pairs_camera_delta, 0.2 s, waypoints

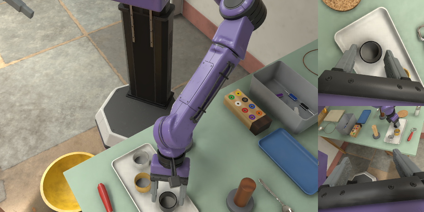R -297 -271 815, 76 61 24, -47 76 -45, 94. L 24 243 856, -4 88 48, -99 -10 9, 62. Camera 857, 0 -63 -78

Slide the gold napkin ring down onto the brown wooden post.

R: position x=+0 y=-1 z=+0 | L: position x=-16 y=-37 z=-20 rotation rx=-0.4 ry=-0.6 rz=-0.5
